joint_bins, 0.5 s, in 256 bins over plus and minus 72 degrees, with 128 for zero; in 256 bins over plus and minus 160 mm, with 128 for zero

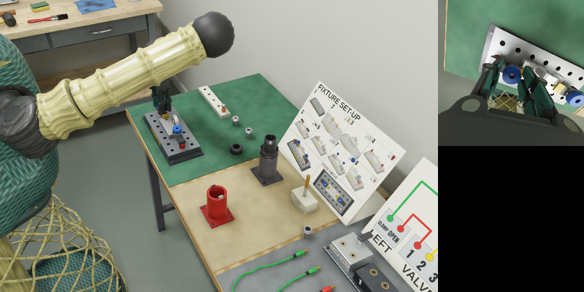R joints 114 30 52 116 100 59 -87, 636 -60 951, -1 0 -100, -28 -96 0, 41. Torso joints 708. Camera -216 -1115 1894, 57 50 -66, 66 -75 0

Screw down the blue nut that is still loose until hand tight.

125 130 132 128 125 132 46 93 128
